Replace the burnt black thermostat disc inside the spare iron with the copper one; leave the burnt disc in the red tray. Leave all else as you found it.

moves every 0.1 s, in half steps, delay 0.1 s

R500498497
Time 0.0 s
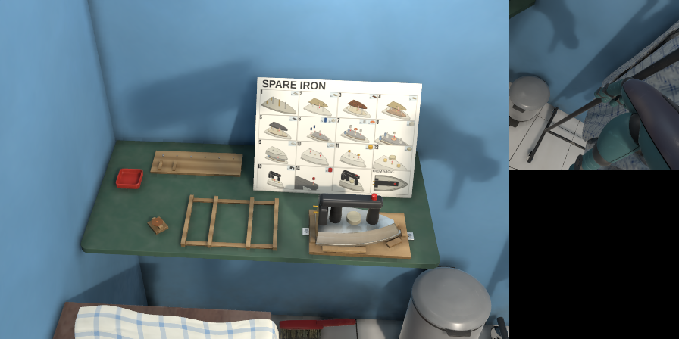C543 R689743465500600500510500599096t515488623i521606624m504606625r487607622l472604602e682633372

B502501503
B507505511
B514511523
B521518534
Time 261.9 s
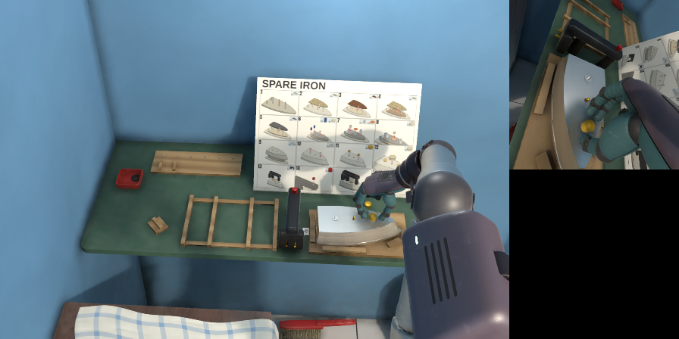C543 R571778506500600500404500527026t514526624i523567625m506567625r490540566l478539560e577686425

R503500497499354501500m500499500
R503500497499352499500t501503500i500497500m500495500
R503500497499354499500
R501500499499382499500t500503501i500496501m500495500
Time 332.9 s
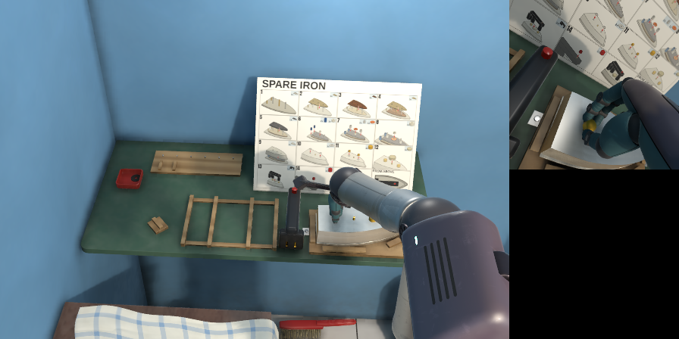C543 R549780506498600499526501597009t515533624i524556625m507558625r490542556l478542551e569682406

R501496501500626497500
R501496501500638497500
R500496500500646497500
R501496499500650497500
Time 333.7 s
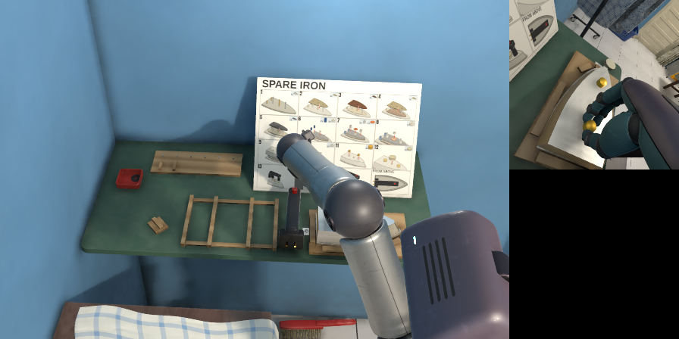C543 R549779507499600502597501478009t515532624i524556625m507558625r490542556l478542551e542693428

R500496500497590500500t500501500i500499500m500499500
R501496499497548500500t500498500i500502500m500502500
Rt500496500i500504500m501504500
Rt501493500i500511500m500508500r500499501l500499501
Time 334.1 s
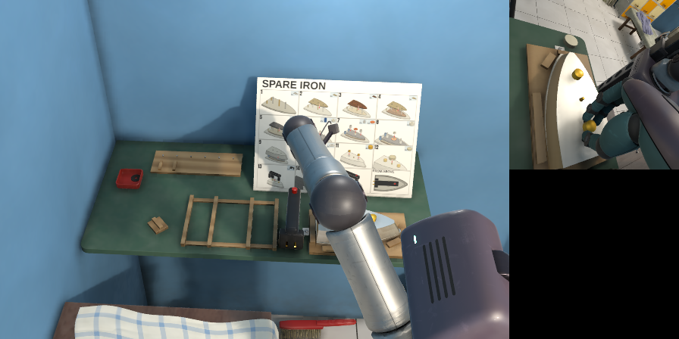C543 R549779507500600501575500434013t514531624i525557626m507560626r490542556l478542551e537701439

Rt501493500i500512499m500509499r501497503
Rt501498501i499508500m500505500r500499506l501498505
Rt500501500i499502500r500499505l501499504
Rt500502500r500500504l501498504
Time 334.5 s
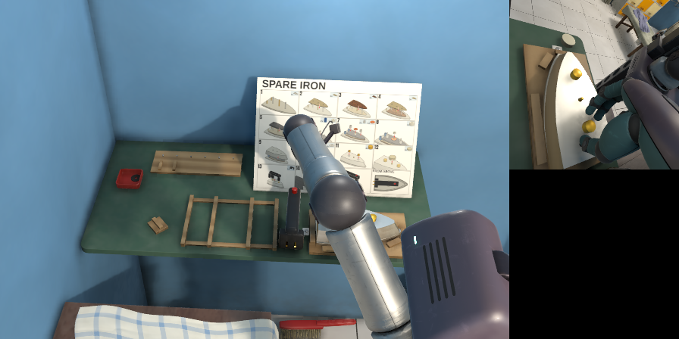C543 R549779507500600500574500433028t515525624i524568625m507568625r490540560l478540554e537701440

R500500500499488501500l501498503
R500500500499472501500r500500502l501499503
R500500497499436501500m499500500r500500502l500500502
R500500497500400500500r500500502
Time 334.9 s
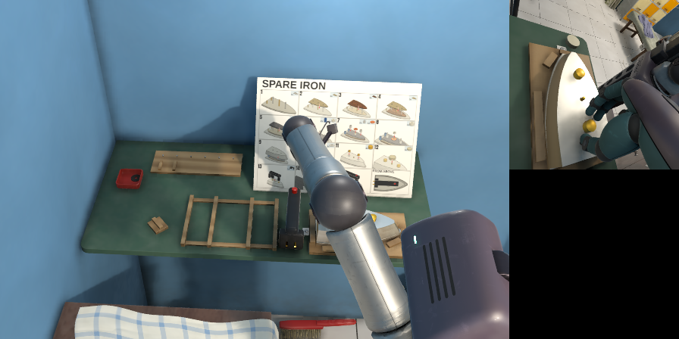C543 R549779507499600500580500440026t515526624i524567625m507567625r490540564l479538558e537701439

R500498497500372500500r500500502l500501501
R501498499501360499500
R501498499501354499500
R499498499501354499500l500500501
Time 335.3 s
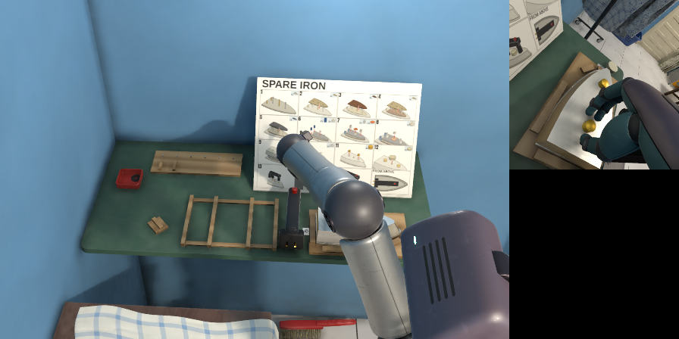C543 R549779507499600499600501503026t515526624i524567625m506567625r490540566l479539559e542693427

R499498499503352500500
R499498499501354501500
R500498497501364501500
R501498496503378500500
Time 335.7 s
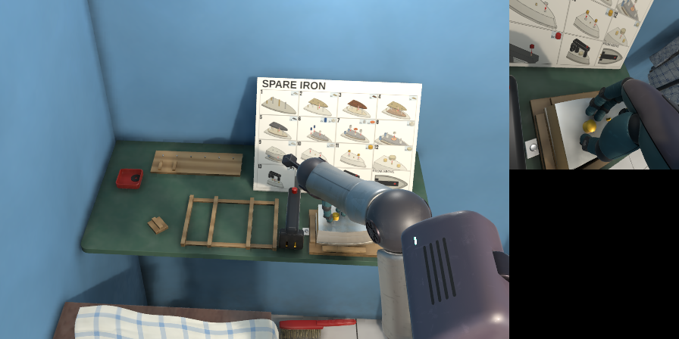C543 R549779507499600499566501575026t515526624i524567625m506567625r490540566l479539560e557685413

R503498497503392500500
R501498499503408500500e551494476
R504496501503422500500
R504496501503430500500
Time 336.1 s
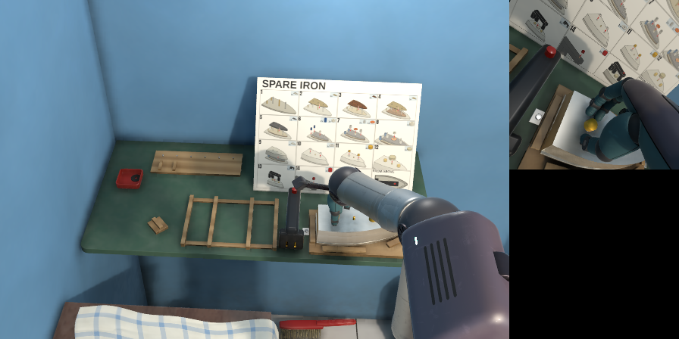C543 R549780506500600499512501599026t515526624i524567625m506567625r490540566l479539560e568682406

R504498501501434501500e524498503
R504498501501436501500
R504498501501434501500e527500518
R501498501503432500500
